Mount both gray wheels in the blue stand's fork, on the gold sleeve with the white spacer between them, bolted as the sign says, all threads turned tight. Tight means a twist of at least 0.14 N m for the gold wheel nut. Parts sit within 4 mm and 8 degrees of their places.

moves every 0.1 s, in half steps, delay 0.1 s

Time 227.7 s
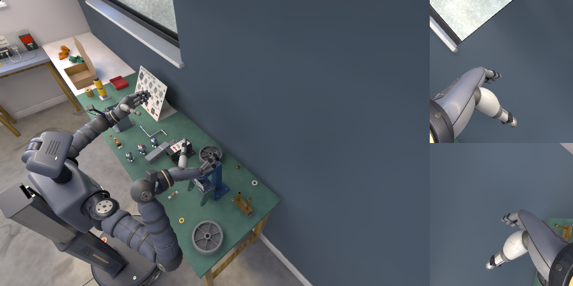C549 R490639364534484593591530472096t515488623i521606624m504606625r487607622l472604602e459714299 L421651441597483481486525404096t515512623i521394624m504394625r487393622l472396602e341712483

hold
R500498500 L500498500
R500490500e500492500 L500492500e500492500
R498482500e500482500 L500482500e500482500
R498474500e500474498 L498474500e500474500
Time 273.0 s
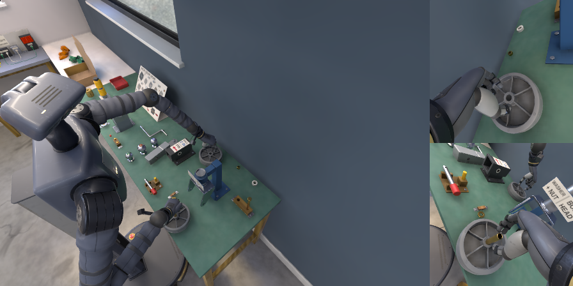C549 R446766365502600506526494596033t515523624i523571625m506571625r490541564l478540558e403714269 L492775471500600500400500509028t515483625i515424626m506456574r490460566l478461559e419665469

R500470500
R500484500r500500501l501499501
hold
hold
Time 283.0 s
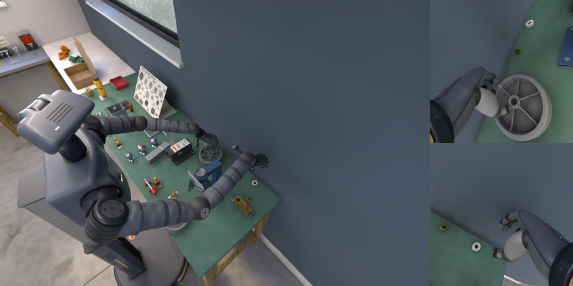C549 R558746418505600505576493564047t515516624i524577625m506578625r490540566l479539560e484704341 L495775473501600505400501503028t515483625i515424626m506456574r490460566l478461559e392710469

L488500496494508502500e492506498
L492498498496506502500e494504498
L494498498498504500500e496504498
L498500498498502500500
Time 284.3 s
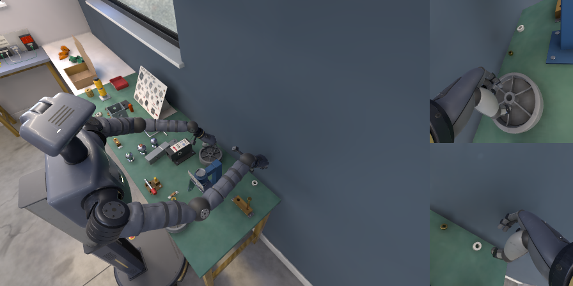C549 R558749418505600505576493564047t515516624i524577625m506578625r490540566l479539560e484708341 L492775472500600500400500509028t515483625i515424626m506456574r490460566l478461559e390713470

R500528498e500530500 Le496520510
R500534498e500534500 Le496524512
R500536500e500538500 Le496526512
R500538500e500540500 Le496526512
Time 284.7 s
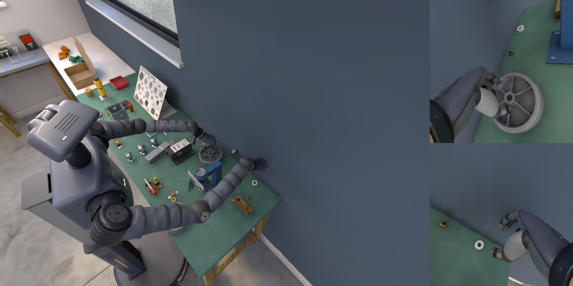C549 R558757418505600505576493564047t515516624i523577625m506578625r490540566l479539560e484715341 L492775472500600500400500509028t515483625i515424626m506456574r490460566l478461559e389719472

R500540500e500540500 Le498526510
R500542500e500538500 Le498526510
R500542500e500538500 Le498526510
R500540500e500540500 Le500526510
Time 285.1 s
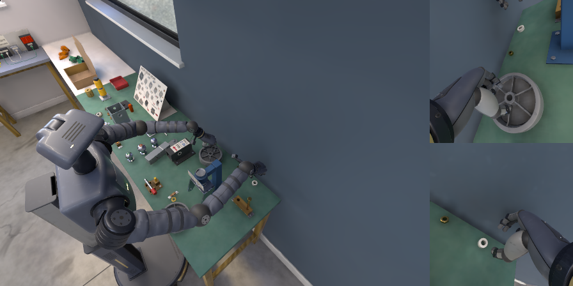C549 R558766418505600505576493564047t515516624i523577625m506578625r490540566l479539560e484724341 L492775472500600500400500509028t515483625i515424626m506456574r490460566l478461559e389725474

R498540500e500540500 Le500526510
R498538500e500540500 L500500500e500526508
R500534500e500538500 Le502526508
R500530500e502536500 L500500500e502524508
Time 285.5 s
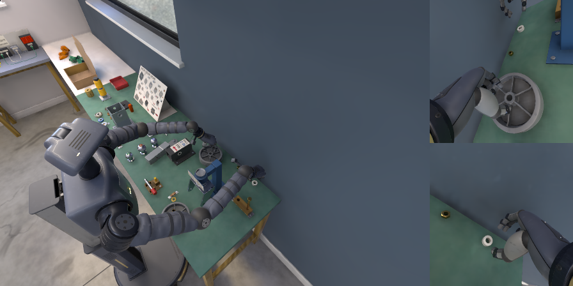C549 R558775418505600505576493564047t515516624i523577625m506578625r490540566l479539560e484733341 L492775472500600500400500509028t515483625i515424626m506456574r490460566l478461559e389730476

R500526500e502530500 Le502520508
R500522498e500524500 Le502516504
R500518498e500518500 Le502512504
R500514500e500514502
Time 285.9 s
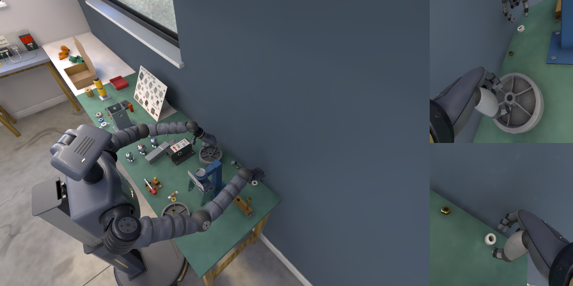C549 R558780418505600505576493564047t515516624i524577625m506578625r490540566l479539560e484738341 L492775472500600500400500509028t515483625i515424626m506456574r490460566l478461559e389734478

R500508500
L500502500
hold
hold
hold
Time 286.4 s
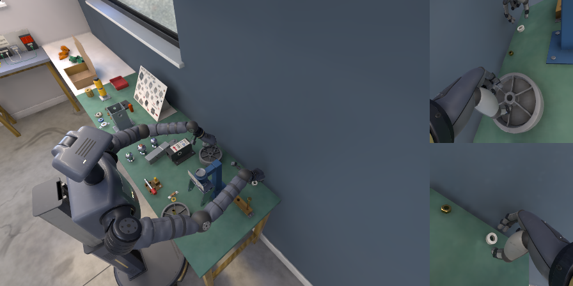C549 R558781418505600505576493564047t515516624i523577625m506578625r490540566l479539560e484739341 L492775472500600500400500509028t515483625i515424626m506456574r490460566l478461559e389735478

R504514504500514498500t500502500i500498500m500498500
R508528506500528498500t500505500m500499500
R508536508500530498500t500511499i500495500m500496500r500500498l500501498
R508536508500528498500t499500500i500499500m500499500r499500500l500501500
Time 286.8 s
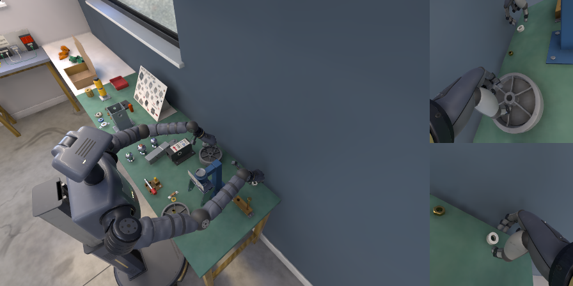C549 R560786419506600504586492551039t515521624i523575625m506576625r490540565l479539559e482739345 L492775472500600500400500509028t515483625i515424626m506456574r490460566l478461559e389735478

R506536504500518498500t500497500i500501500r500500501
R504532502r500500501l500500501
R502520500
hold
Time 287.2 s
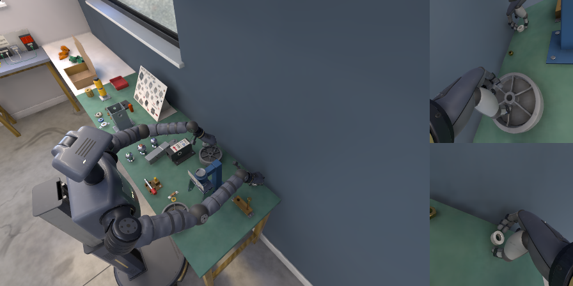C549 R561792420508600504589492544042t515518624i524576625m506576625r490540566l479540560e481738348 L492775472500600500400500509028t515483625i515424626m506456574r490460566l478461559e389735478

R498502500500502500500
hold
Rt500499501
Rt500503500i500496500m500497500
Rt500505500i500495500m500496500
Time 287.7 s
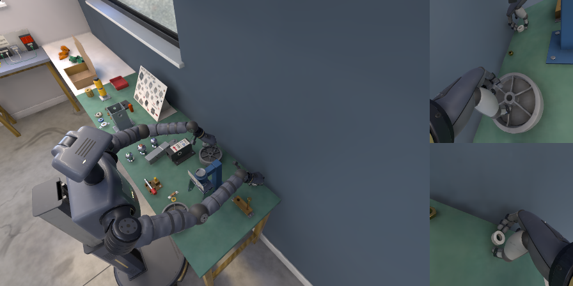C549 R560792420507600503590492543041t515519624i524575625m506575625r490540566l479540560e481738349 L492775472500600500400500509028t515483625i515424626m506456574r490460566l478461559e389735478

Ri500495500m500496500
Rt500504500i500495500m500496500
Rt500504500i500495500m500496500
Ri500495500m500496500
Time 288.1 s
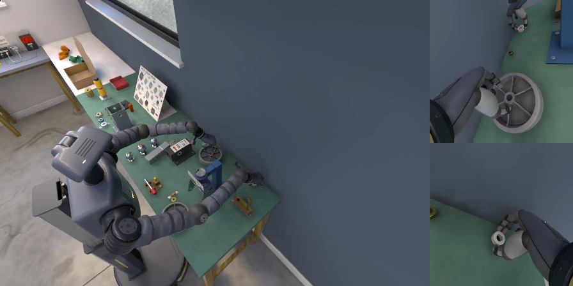C549 R560792420507600503590492543032t515522624i524569625m506570625r490540566l479540560e481738349 L492775472500600500400500509028t515483625i515424626m506456574r490460566l478461559e389735478

Rt500504500i500495500m500496500
Rt501500500i500501500m500496500
Rt501504499i500498499m500499500
Rt501509498i499496499m500498499r500500498l500500498
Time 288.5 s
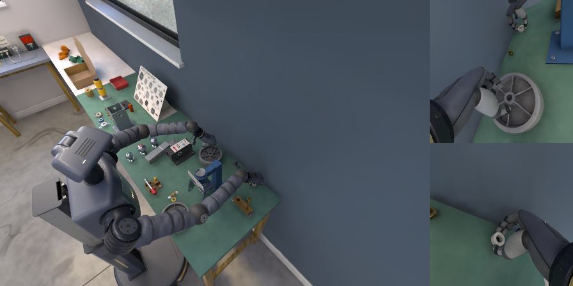C549 R560792420507600503590492543030t515523625i524567626m506567625r490540566l479540560e481738349 L492775472500600500400500509028t515483625i515424626m506456574r490460566l478461559e389735478

R500500498t501513497i499494498m500497498r500500497
R492490496r500500497l501500497
R484478492i499494499m500495499r500500497
R480472490t501511498m500495499r500500497l501501498
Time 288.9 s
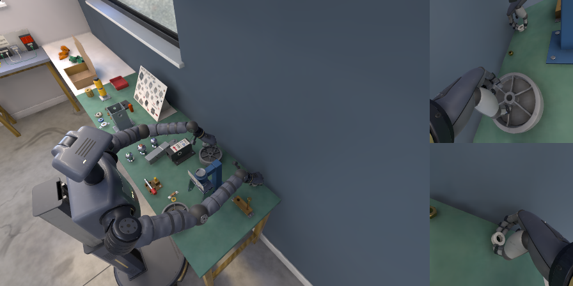C549 R559791420507600503590492543028t515524624i524567625m506568625r490540563l479540557e480741346 L492775472500600500400500509028t515483625i515424626m506456574r490460566l478461559e389735478

R482472490i499493499r500500497l500500498
R488484494
R496496498r500500497l500500498
L500500500
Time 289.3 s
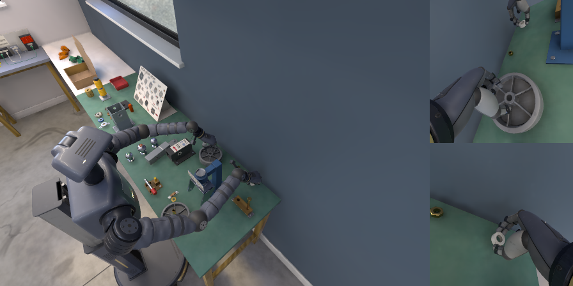C549 R556786418508600504590491543028t515524624i524566626m506568625r490540560l479540555e480744343 L492775472500600500400500509028t515483625i515424626m506456574r490460566l478461559e389735478

Rr500501497l500501498
hold
R500496500
R500494500r499501499l500501498
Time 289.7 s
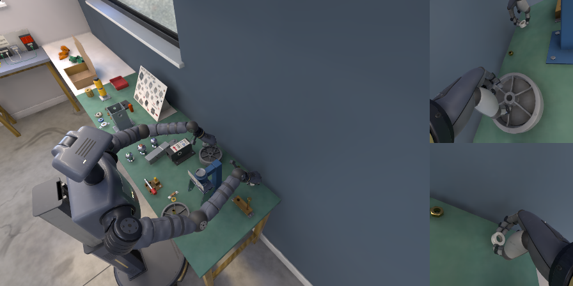C549 R556787418508600503590492543028t515524624i524566626m506568625r490541557l478541552e480744343 L492775472500600500400500509028t515483625i515424626m506456574r490460566l478461559e389735478

R500490500e502488498 L500502500e500494498
R500484500e502482498 Le498490496
R500480500r500502499e500478498 Le498488496
R498480498e500478500 Le498486494
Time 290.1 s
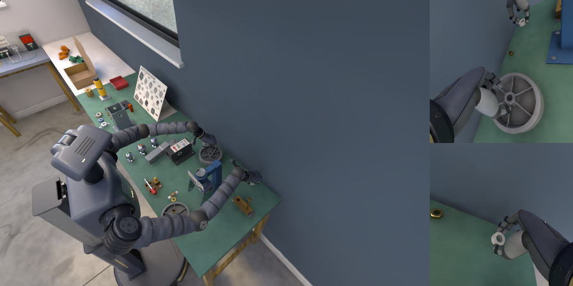C549 R556784418508600503590492543028t515524624i524566626m506568625r490542556l478542551e480740342 L492775472500600500400500509028t515483625i515424626m506456574r490460566l478461559e389733477

R500474498e498474500 Le498482494
R500472500e500470500 Le500480494
R498468500e500468500 Le500480492
R500464500e500464500 Le500478492
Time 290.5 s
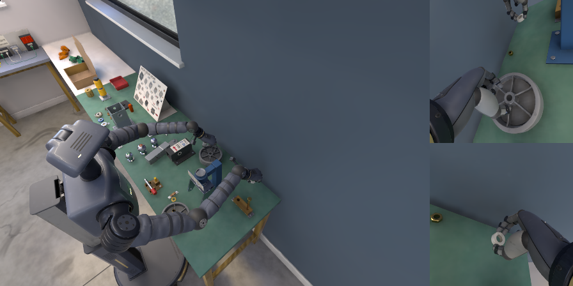C549 R556778418508600503590492543028t515524624i524566626m506568625r490543556l478542551e480734342 L492775472500600500400500509028t515483625i515424626m506456574r490460566l478461559e389729476

R500462500e500462500 Le500476492
R500460500e500462500 Le500474490
R500458500e500462500 Le500474490
R498458500e500462500 Le502476490
